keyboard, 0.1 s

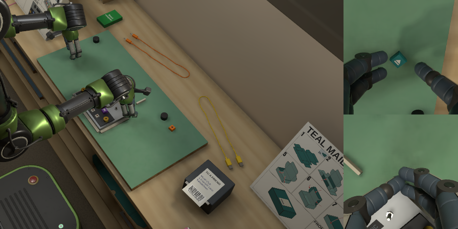R -18 1147 851, 22 98 1, -5 2 -100, 0, tips 0 -4 145, 12 6 146, -12 6 146. L -265 1160 1127, 0 100 0, -51 0 86, 33, tips 0 26 146, 12 -24 147, -12 -24 147. Base. Camera 1215, 8 80 59, 99 -10 0

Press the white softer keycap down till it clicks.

R> d3 s1
